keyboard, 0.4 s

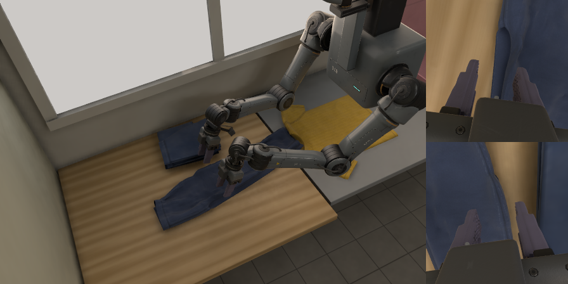R -149 1260 1097, -32 92 -22, -44 6 90, 45. L -70 1262 927, -35 93 -16, -49 -4 87, 45. Base. Camera 1355, -6 73 68, 100 9 0

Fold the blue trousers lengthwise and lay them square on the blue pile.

L> a8 r2 w22 i1 e3
